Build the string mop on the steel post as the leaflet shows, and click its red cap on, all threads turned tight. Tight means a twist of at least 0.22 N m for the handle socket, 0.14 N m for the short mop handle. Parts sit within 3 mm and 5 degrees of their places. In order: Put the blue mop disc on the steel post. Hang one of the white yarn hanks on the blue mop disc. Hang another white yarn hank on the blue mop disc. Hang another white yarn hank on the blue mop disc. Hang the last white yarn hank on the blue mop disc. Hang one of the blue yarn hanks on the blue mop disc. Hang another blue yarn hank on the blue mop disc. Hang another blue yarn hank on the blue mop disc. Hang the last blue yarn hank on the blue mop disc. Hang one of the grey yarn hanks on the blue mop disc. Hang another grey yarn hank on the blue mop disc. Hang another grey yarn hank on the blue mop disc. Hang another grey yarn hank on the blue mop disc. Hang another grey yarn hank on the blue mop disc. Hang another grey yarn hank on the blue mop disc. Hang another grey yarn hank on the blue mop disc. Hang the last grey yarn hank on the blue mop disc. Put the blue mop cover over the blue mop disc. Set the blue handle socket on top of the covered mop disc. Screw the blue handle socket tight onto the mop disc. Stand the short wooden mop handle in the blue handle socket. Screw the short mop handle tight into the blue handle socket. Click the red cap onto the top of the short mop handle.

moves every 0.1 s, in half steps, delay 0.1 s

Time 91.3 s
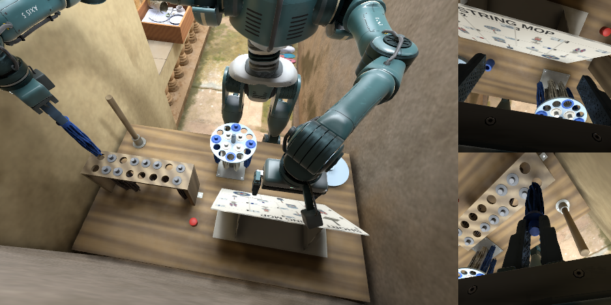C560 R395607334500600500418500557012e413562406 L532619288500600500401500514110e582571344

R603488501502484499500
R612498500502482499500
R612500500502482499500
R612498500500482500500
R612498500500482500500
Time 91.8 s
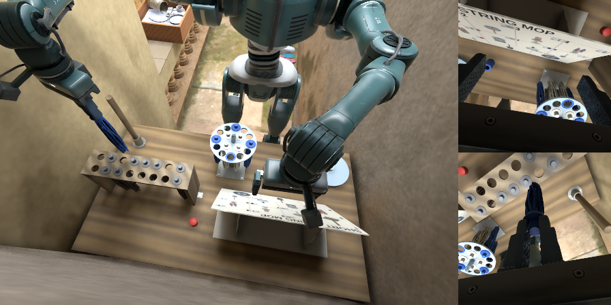C560 R421603333500600500411500545012e414558407 L532619288500600500401500514110e581571344

R610500501499482498500e516482478
R609500499501484497500e522480472
R610498501501484497500e528478466
R612498500500482500500
R612498500500482500500
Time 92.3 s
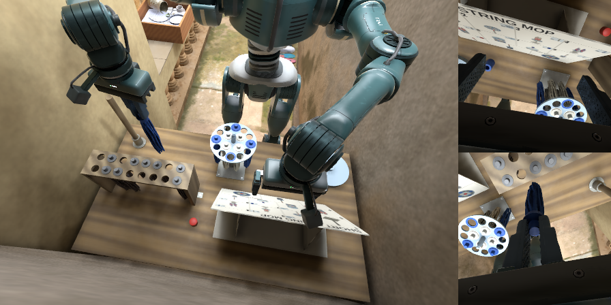C560 R447603333500600500405500532012e419554401 L532619288500600500401500514110e581571344

R610498498500482500500
R609498499499482498500e546480456
R610500501501482497500e550478456
R610498501501484497500
R609500499500484500500
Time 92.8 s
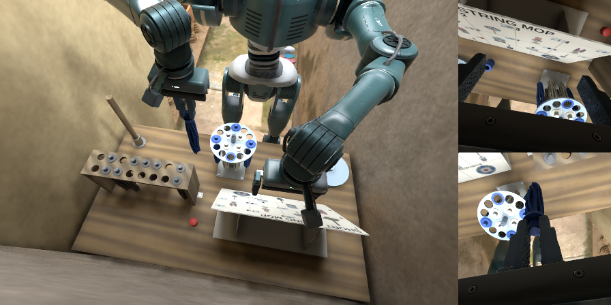C560 R479602333500600500401500514012e430549389 L532619288500600500401500514110e581571344

R602506499500484500500
R588516500500486500500
R559526500499492498500e536502475
R531530499499496498500e517504486
R509522499
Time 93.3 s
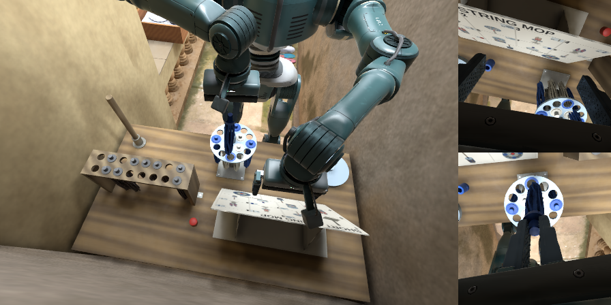C560 R503605332500600500400500502012e444547378 L532619288500600500401500514110e582571344

hold
hold
hold
R496514500
R493532500
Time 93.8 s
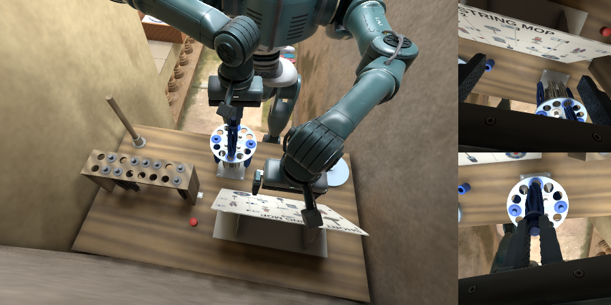C560 R504608332500600500400500501012e444548377 L532619288500600500401500514110e582571344

R494552499
R500562500
R500576500
R501588502e502532485
R499596503e504536483
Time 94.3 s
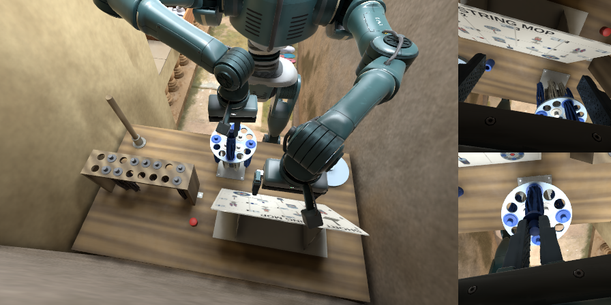C560 R503624332500600500400500501012e443554375 L532619288500600500401500514110e582571344

R501596502e505540482
R501592502
R500582500
R500562500
R500542500
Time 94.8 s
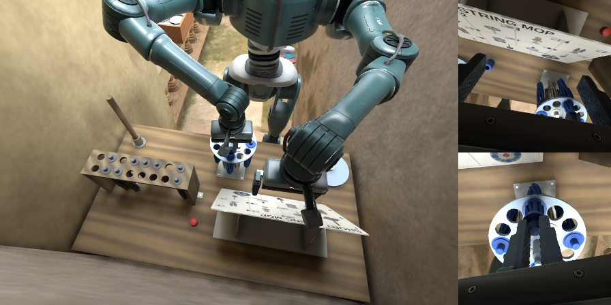C560 R503648332500600500400500501012e444564371 L532619288500600500401500514110e582571344

R500520500
hold
R500500500
hold
R500502500
R501510502
R501518502
